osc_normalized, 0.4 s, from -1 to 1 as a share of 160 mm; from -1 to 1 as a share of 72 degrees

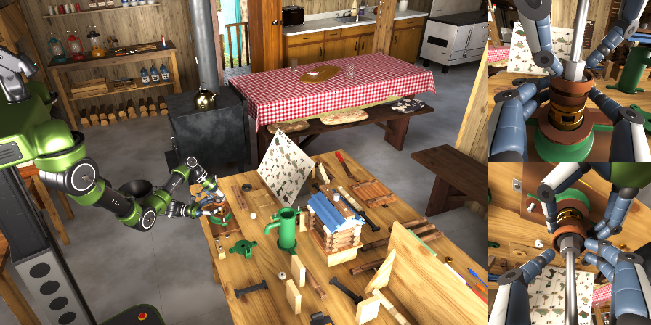R 652 -5 159, 37 10 -92, -26 97 0, 44, tips 0 -31 145, 12 30 146, -12 30 146. L 649 0 110, 97 -26 1, -26 -97 0, 49, tips 0 34 145, 12 -32 146, -12 -34 146. Base. Camera 77 -1214 1190, 44 72 -54, 83 -56 -7

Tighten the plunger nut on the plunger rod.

[0.000, 0.000, 0.000, 0.000, 0.000, 0.000, 0.30, 0.000, 0.000, 0.000, 0.000, 0.000, 0.000, 0.000, 0.000, 0.000, -0.007, 0.004, 0.001, 0.000, 0.000, 0.000, 0.45, 0.000, 0.000, 0.000, 0.000, 0.000, 0.000, 0.000, 0.000, 0.000, 0.000, 0.000, 0.000]
